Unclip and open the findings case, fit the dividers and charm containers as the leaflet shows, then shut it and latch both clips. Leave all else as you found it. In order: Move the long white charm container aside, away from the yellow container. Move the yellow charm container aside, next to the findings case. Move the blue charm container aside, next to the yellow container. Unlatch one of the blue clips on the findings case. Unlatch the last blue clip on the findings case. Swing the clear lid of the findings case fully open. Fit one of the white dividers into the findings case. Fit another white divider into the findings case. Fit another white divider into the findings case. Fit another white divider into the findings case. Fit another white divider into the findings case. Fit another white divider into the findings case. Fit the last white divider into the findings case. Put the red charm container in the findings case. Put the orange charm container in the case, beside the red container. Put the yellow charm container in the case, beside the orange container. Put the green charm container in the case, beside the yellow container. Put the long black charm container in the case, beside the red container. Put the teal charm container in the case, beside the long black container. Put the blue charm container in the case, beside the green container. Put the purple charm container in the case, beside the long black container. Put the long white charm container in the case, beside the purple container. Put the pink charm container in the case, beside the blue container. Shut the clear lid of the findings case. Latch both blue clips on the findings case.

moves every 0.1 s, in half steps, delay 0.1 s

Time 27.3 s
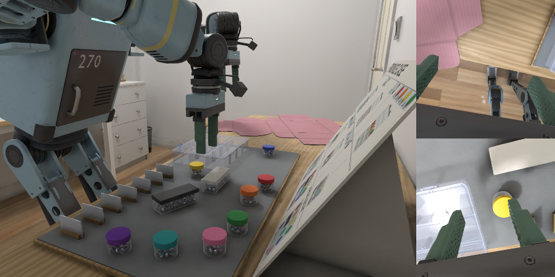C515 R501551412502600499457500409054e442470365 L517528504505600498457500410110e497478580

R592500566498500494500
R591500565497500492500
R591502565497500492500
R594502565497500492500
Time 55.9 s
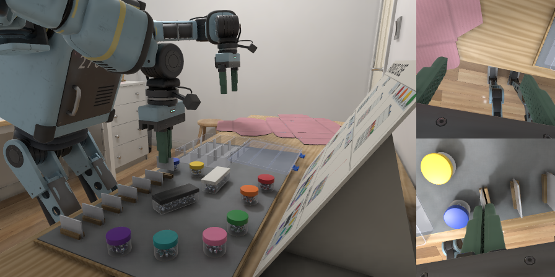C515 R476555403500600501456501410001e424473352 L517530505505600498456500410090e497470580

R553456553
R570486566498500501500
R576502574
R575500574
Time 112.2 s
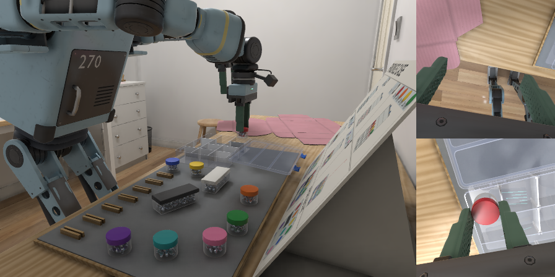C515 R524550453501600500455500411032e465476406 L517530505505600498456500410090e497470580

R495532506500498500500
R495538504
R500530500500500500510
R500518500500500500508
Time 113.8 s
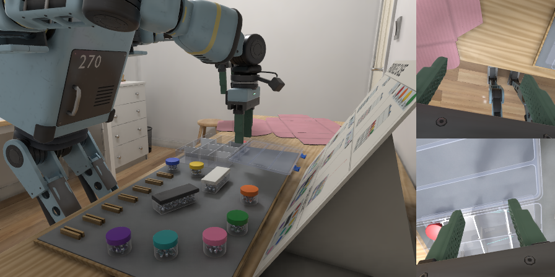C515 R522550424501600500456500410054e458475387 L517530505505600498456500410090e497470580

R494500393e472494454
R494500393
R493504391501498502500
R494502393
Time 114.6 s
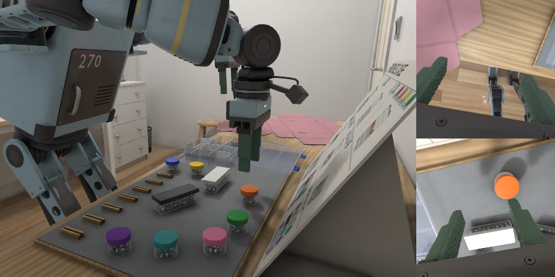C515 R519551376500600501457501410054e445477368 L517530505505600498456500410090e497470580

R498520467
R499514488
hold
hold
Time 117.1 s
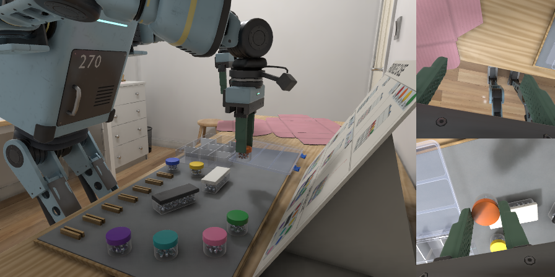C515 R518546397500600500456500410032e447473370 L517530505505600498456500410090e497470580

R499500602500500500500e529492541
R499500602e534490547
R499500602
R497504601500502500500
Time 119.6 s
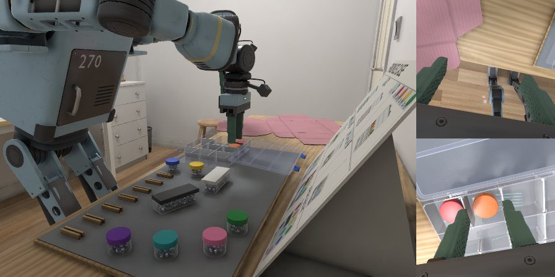C515 R518554442500600499455500411048e461476394 L517530505505600498456500410090e497470580

R444486419e455474417
R439496416501498502500e447484417
R441500415e439488418
R442502416501498502500e439492426
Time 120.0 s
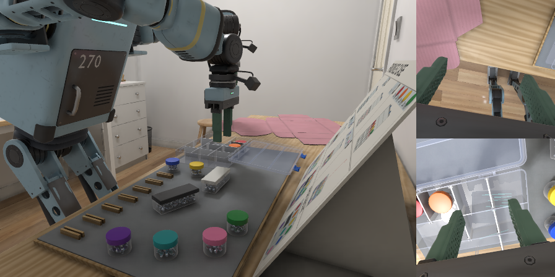C515 R507550426501600499456500410054e452471377 L517530505505600498456500410090e497470580

R445504421e436492432
R451510432
R470514455
R484522477501500502500
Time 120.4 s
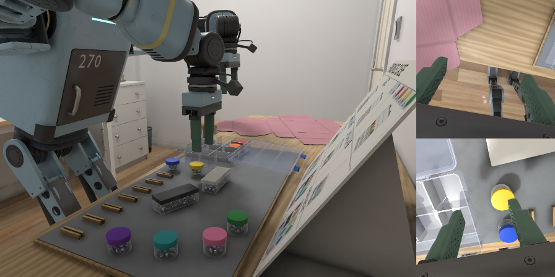C515 R496551409501600500457500410054e439470363 L517530505505600498456500410090e497470580

R494514492
hold
hold
R497514500500500500494
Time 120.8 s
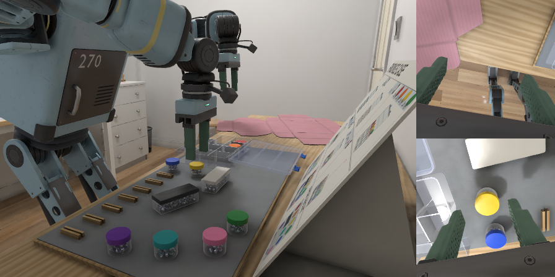C515 R494554406500600501457501410054e437471361 L517530505505600498456500410090e497470580

R496528498500500500487
R496530498
R500524500
R500514500
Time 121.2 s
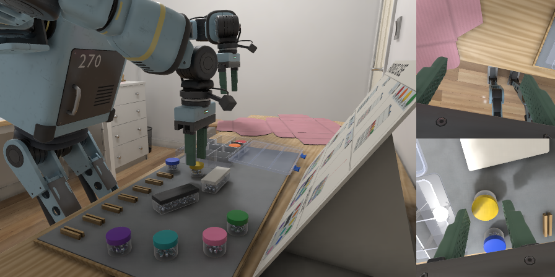C515 R493559406500600501457501410041e437474361 L517530505505600498456500410090e497470580

hold
hold
R500500500500500500484
hold
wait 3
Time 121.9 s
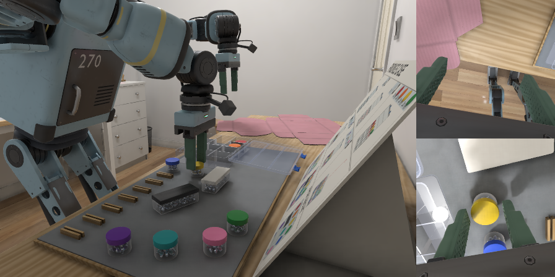C515 R493560406500600501457501410041e437475361 L517530505505600498456500410090e497470580

hold
hold
hold
R500496500
R500476500500500500490
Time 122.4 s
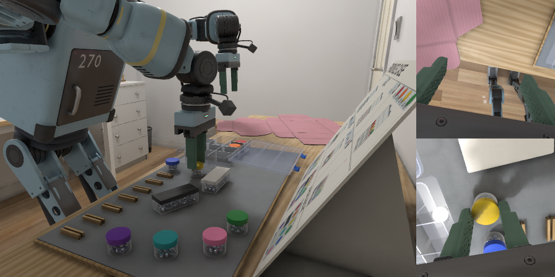C515 R493560406500600501457501410033e437474361 L517530505505600498456500410090e497470580

R504452505
R518438522
R534440544e532466531
R554462567498502501500
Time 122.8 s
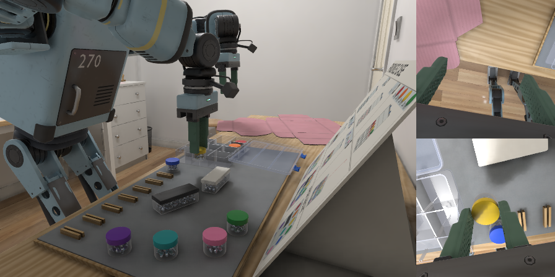C515 R495550409500600501457501410032e438471361 L517530505505600498456500410090e497470580

R564486582497502500500
R565504584499502498500
R559506575499502498500
R540514552
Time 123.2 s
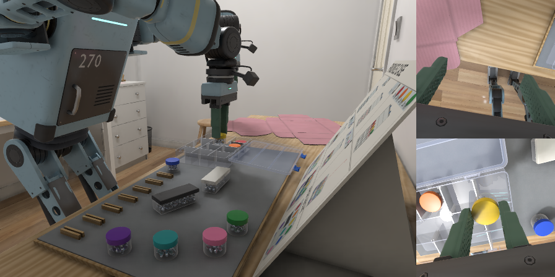C515 R509547426500600500455500410032e451469375 L517530505505600498456500410090e497470580

R522520526
R509518509
hold
hold
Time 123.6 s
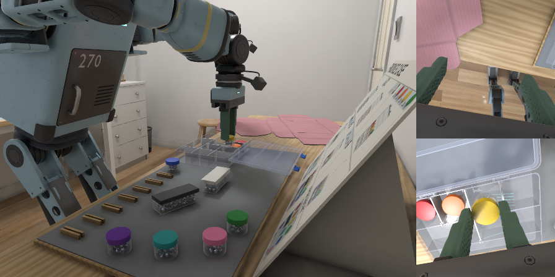C515 R513550431500600499455500411032e456472383 L517530505505600498456500410090e497470580

hold
R499516498
R500532497500502497500
R500538497
R502530499500500500510
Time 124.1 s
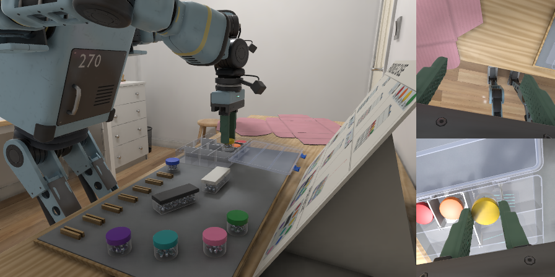C515 R513554431501600500455500411032e456475383 L517530505505600498456500410090e497470580

R500518500500500500508
R498508501500500500500
hold
R500496500
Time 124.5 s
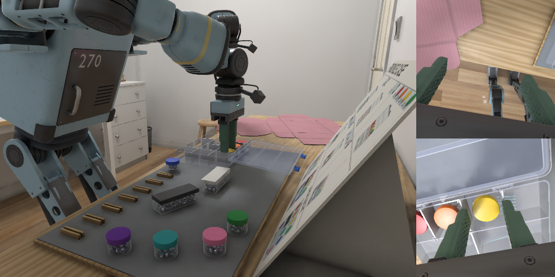C515 R513558431501600499455500411040e456477384 L517530505505600498456500410090e497470580

R500478497
R500458490500500500514
R499460454e481470470
R498476415500502500500
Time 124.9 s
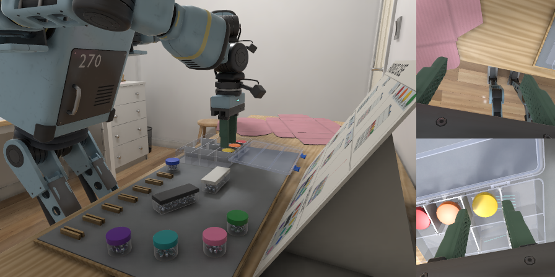C515 R513552429501600500455500411052e455473381 L517530505505600498456500410090e497470580

R497490394
R499498392501502502500
R499500392501502502500
R497502394500502500500
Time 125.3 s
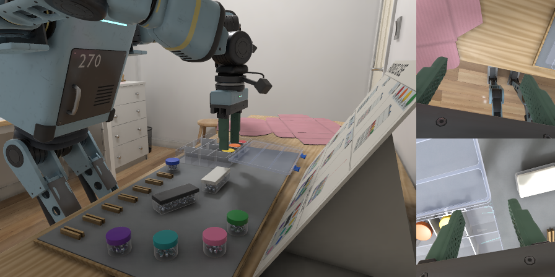C515 R512550407501600500453500411054e446473370 L517530505505600498456500410090e497470580

R498500391500502500500
R496502389500502500500e467502467
R498500391500504500500e474500474
R499500392
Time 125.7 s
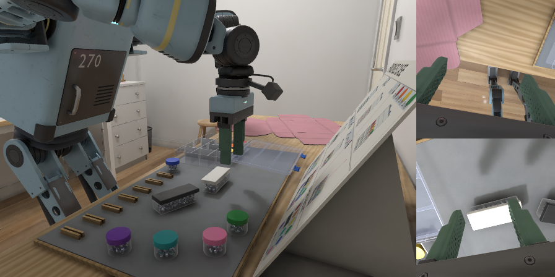C515 R512550386501600500452501412054e440473364 L517530505505600498456500410090e497470580

R499498392
R498502391500502500500
R499504397
R498508408498502501500
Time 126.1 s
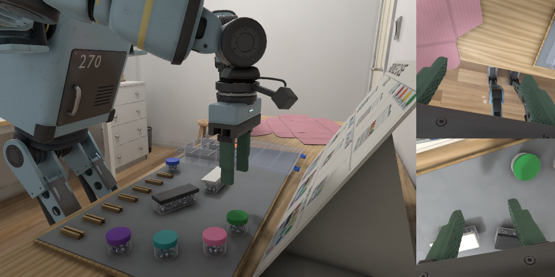C515 R511550363501600501451501413054e436475360 L517530505505600498456500410090e497470580

R500516438
R501520467
R501514487499502498500
hold
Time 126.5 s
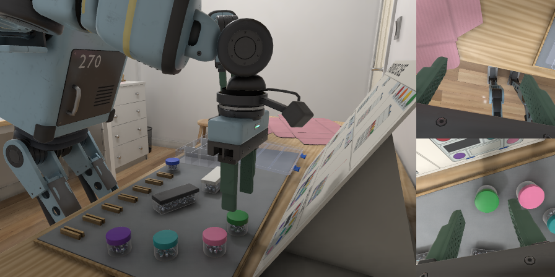C515 R511553349500600501450501413054e437479361 L517530505505600498456500410090e497470580

hold
hold
R500514503500500500494
R500528503500500500487
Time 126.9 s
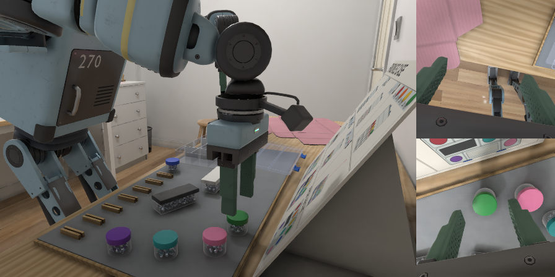C515 R511554348500600500449501414054e437479361 L517530505505600498456500410090e497470580

R500532503
R501526502
hold
R500504500
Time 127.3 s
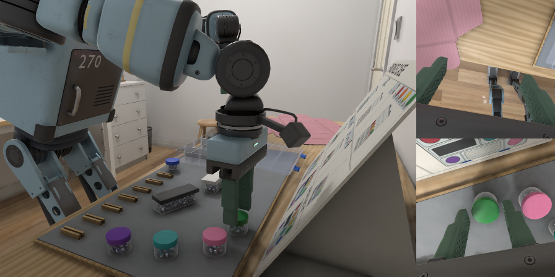C515 R511560349500600501449501414041e438483362 L517530505505600498456500410090e497470580

hold
R500502500500500500484
R500500500
hold
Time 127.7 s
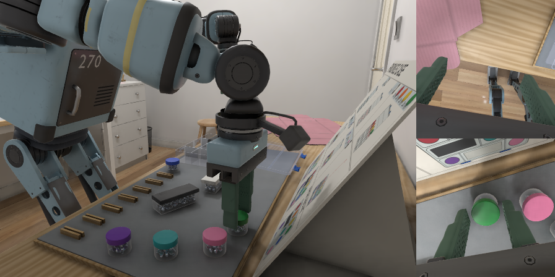C515 R511560349500600500449501414036e438483362 L517530505505600498456500410090e497470580

hold
R500490500
R500470500
R500446510500500500490
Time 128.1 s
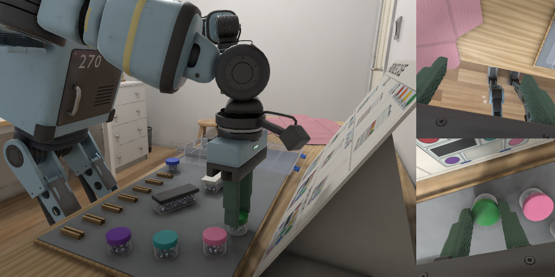C515 R511559349500600500449501414033e437481361 L517530505505600498456500410090e497470580

R498430528e486452488
R494440554501498502500
R495468582
R494496598500498500500
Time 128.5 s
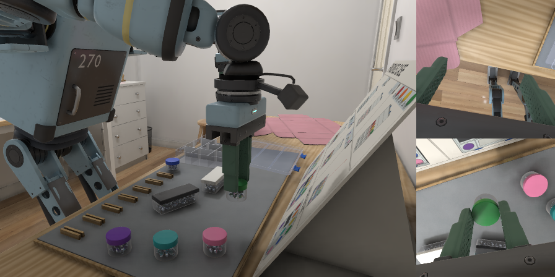C515 R510546357500600500450501413032e435473359 L517530505505600498456500410090e497470580

R495500602500498500500
R493500603500496500500
R495500605
R495500605500498500500e524488520
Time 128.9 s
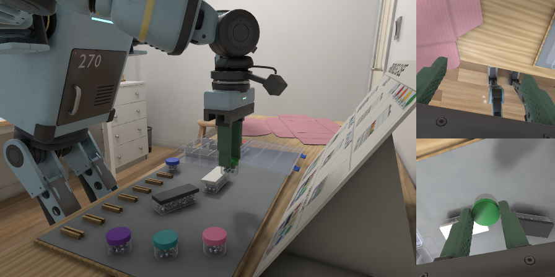C515 R509546376501600500451500413032e436472360 L517530505505600498456500410090e497470580

R495500605500498500500e528486524
R495500602500496500500e530492528
R495500602e529494531
R494504598e532498534
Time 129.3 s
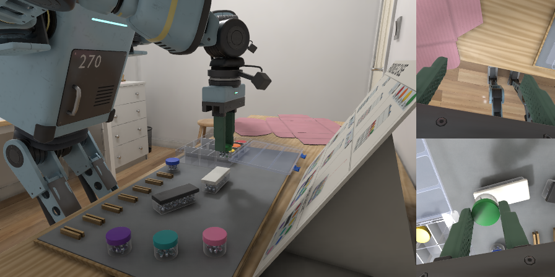C515 R508546401501600499454500411032e443469367 L517530505505600498456500410090e497470580

R495506592500498500500e534500537
R496512570e527504530
R498518541e517508520
R498518518
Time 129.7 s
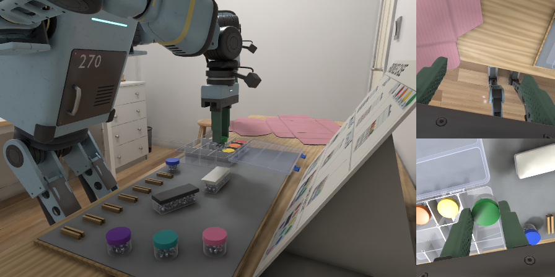C515 R507548418501600499454500411032e449470373 L517530505505600498456500410090e497470580

hold
hold
hold
hold
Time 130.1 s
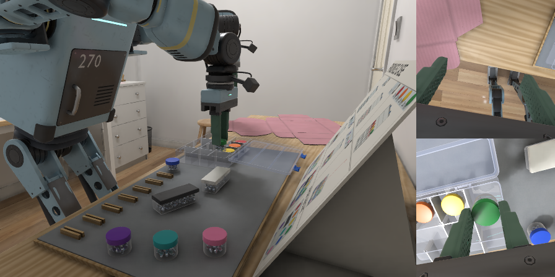C515 R507550420501600499454500411032e449471374 L517530505505600498456500410090e497470580

R502514499500498500500
R504530499
R503536500
R500530500500498500510
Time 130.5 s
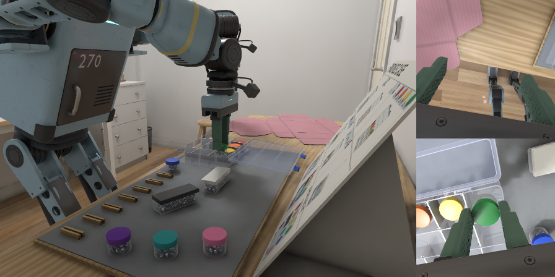C515 R508555420501600499455500411032e450474374 L517530505505600498456500410090e497470580

R500518500502498499508
hold
hold
R500496500
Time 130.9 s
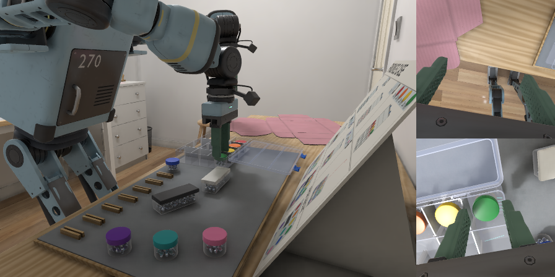C515 R508557420501600500456501410040e450475374 L517530505505600498456500410090e497470580

R499478498
R496462491500504500540
R484466460500510500540
R467480427501518502540
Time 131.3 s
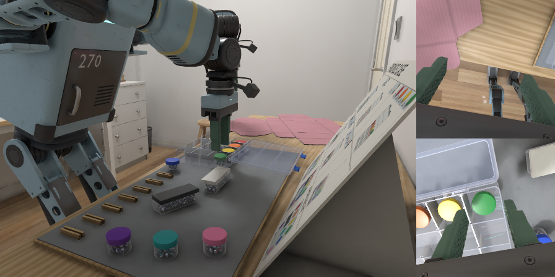C515 R507552418502600500454501411053e449473373 L517530505505600498456500410090e497470580

R459492409501522502540e442486441
R456498406501524502530
R456500406501524502500
R456500406498524501500
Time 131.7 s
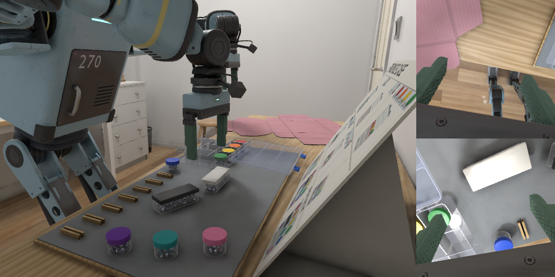C515 R497550396501600501438501421104e434470358 L517530505505600498456500410090e497470580

R458502407498522501500
R460502408501522502500e436498462
R462504414501522502500e441498469
R465508421500520500500e444502474
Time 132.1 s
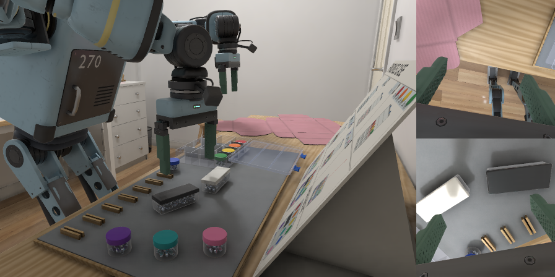C515 R490551379500600501428501431104e423470352 L517530505505600498456500410090e497470580

R474514447500514500500
R488520474
R496516491498502501500
hold
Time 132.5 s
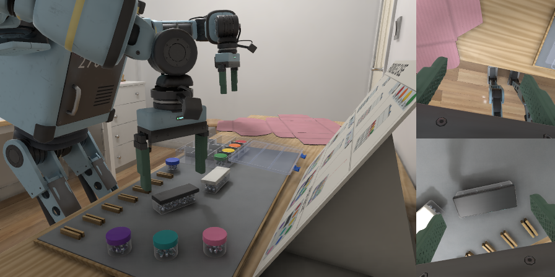C515 R485554369500600501422501437104e415472348 L517530505505600498456500410090e497470580

hold
hold
R503514500500500500494
R503528500500500500487
R500530500
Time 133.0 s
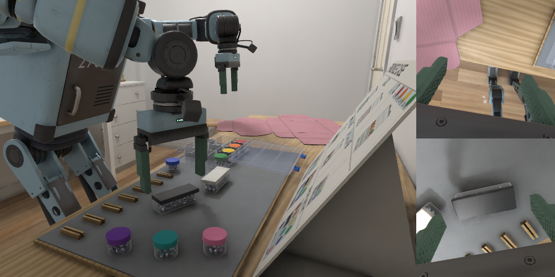C515 R485555369500600500422500438101e416472348 L517530505505600498456500410090e497470580

R500524500
R500514500
R500506500
hold
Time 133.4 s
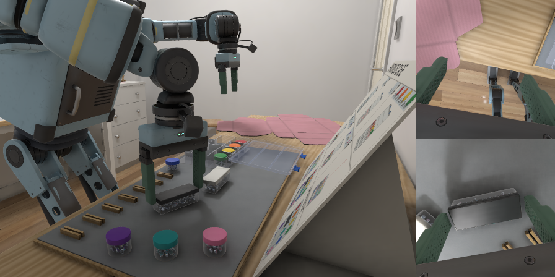C515 R485560369500600500422500438091e417475349 L517530505505600498456500410090e497470580

R500500500500500500484
hold
hold
hold
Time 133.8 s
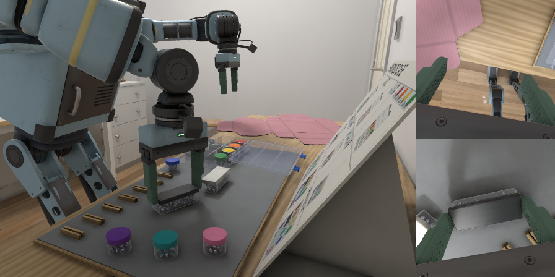C515 R485560369500600500422500438083e417475349 L517530505505600498456500410090e497470580

R500496500
R500478500
R502454503500500500490
R506438523500498500500
R514434547500494500500
